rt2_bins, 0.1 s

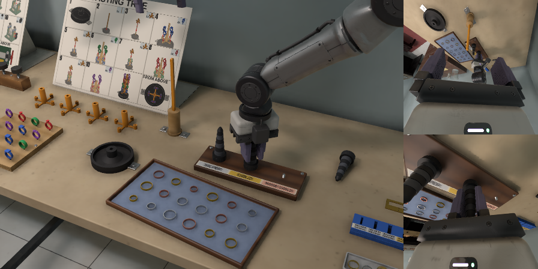R 123 -270 62, 0 -1 -100, 58 -82 1, 20. L 279 13 319, -20 -18 -96, 67 -74 0, 94. Base. Camera -669 -430 670, 77 27 -57, 34 -94 0

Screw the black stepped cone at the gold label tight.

0 128 128 128 128 128 87 255 128 128 128 128 128 128 0 128 128 128
